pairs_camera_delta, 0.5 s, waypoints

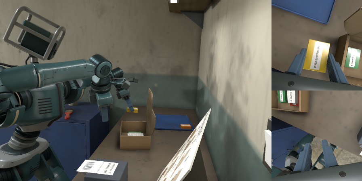R -117 92 872, -2 81 59, 33 56 -76, 24. L -23 98 1323, 39 90 18, 5 18 -98, 44. Base. Camera 1352, 3 -98 -18

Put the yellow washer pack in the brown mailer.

R: position x=+0 y=+0 z=+0 rotation rx=+0.1 ry=+0.0 rz=-0.1 | L: position x=+13 y=+69 z=-122 rotation rx=+0.1 ry=+1.4 rz=-5.5 grip=-10 | base forward=+0 left=+0 turn_left=+0.0
